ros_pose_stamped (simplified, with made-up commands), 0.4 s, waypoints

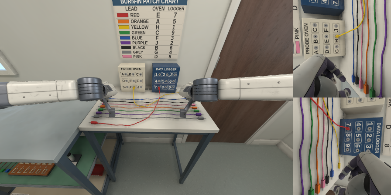R 567 -235 94, 39 -60 -70, 84 54 0, 7, tips 15 31 124, 16 62 125, 6 44 74, -10 40 66, -21 39 60. L 574 224 94, 41 58 -71, -82 57 -1, 7, tips 15 -31 124, 16 -62 125, 7 -44 74, -10 -40 66, -21 -39 60. Base. Head 0 34. Camera 139 0 399, 83 0 -56, 0 -100 0
right_pose: {position: {x: 0.5666, y: -0.2354, z: 0.0939}, orientation: {x: 0.443, y: 0.810, z: -0.183, w: 0.338}}
right_gripper: {position: 0.0068}
right_thumb: {thumb_x: 0.0149, thumb_y: 0.0312, thumb_z: 0.1242}
right_index: {index_x: 0.0155, index_y: 0.0620, index_z: 0.1250}
right_middle: {middle_x: 0.0065, middle_y: 0.0439, middle_z: 0.0743}
right_ring: {ring_x: -0.0100, ring_y: 0.0405, ring_z: 0.0662}
right_little: {little_x: -0.0215, little_y: 0.0391, little_z: 0.0596}
left_pose: {position: {x: 0.5741, y: 0.2242, z: 0.0939}, orientation: {x: -0.431, y: 0.818, z: 0.172, w: 0.341}}
left_gripper: {position: 0.0067}
left_thumb: {thumb_x: 0.0154, thumb_y: -0.0311, thumb_z: 0.1241}
left_index: {index_x: 0.0156, index_y: -0.0620, index_z: 0.1253}
left_middle: {middle_x: 0.0065, middle_y: -0.0437, middle_z: 0.0740}
left_ring: {ring_x: -0.0101, ring_y: -0.0401, ring_z: 0.0658}
left_little: {little_x: -0.0211, little_y: -0.0389, little_z: 0.0596}
base: {forward: 0.0000, left: 0.0000, turn_left: 0.000}
head: {pan: 0.001, tilt: 0.599}

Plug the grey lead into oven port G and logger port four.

right_pose: {position: {x: 0.5176, y: -0.2817, z: 0.0603}, orientation: {x: 0.614, y: 0.689, z: -0.258, w: 0.285}}
right_gripper: {position: 0.0071}
right_thumb: {thumb_x: 0.0144, thumb_y: 0.0316, thumb_z: 0.1242}
right_index: {index_x: 0.0155, index_y: 0.0621, index_z: 0.1250}
right_middle: {middle_x: 0.0065, middle_y: 0.0438, middle_z: 0.0746}
right_ring: {ring_x: -0.0100, ring_y: 0.0406, ring_z: 0.0655}
right_little: {little_x: -0.0215, little_y: 0.0397, little_z: 0.0592}
left_pose: {position: {x: 0.5258, y: 0.2633, z: 0.0604}, orientation: {x: -0.603, y: 0.701, z: 0.248, w: 0.291}}
left_gripper: {position: 0.0076}
left_thumb: {thumb_x: 0.0151, thumb_y: -0.0310, thumb_z: 0.1241}
left_index: {index_x: 0.0157, index_y: -0.0622, index_z: 0.1254}
left_middle: {middle_x: 0.0065, middle_y: -0.0435, middle_z: 0.0739}
left_ring: {ring_x: -0.0102, ring_y: -0.0400, ring_z: 0.0658}
left_little: {little_x: -0.0208, little_y: -0.0389, little_z: 0.0596}
head: {pan: -0.001, tilt: 0.600}
